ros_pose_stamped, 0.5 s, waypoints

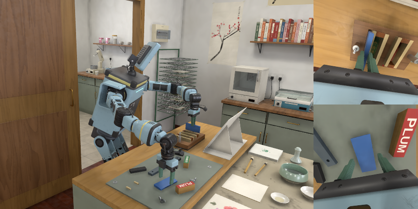R 510 -635 44, -1 0 -100, 84 -54 -1, 68. L 566 57 119, 1 0 -100, -36 -93 0, 11. Base. Camera 717 -1746 742, -23 94 -26, 97 25 4
right_pose: {position: {x: 0.5095, y: -0.6350, z: 0.0440}, orientation: {x: -0.877, y: -0.481, z: 0.003, w: 0.002}}
right_gripper: {position: 0.0681}
left_pose: {position: {x: 0.5664, y: 0.0575, z: 0.1188}, orientation: {x: -0.983, y: 0.181, z: -0.004, w: 0.000}}
left_gripper: {position: 0.0111}
base: {forward: 0.0000, left: 0.0000, turn_left: 0.000}

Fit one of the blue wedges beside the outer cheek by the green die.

right_pose: {position: {x: 0.5095, y: -0.6350, z: 0.0439}, orientation: {x: -0.877, y: -0.481, z: 0.004, w: 0.000}}
left_pose: {position: {x: 0.5658, y: 0.0561, z: 0.1059}, orientation: {x: -0.985, y: 0.174, z: -0.001, w: -0.002}}
left_gripper: {position: 0.0066}
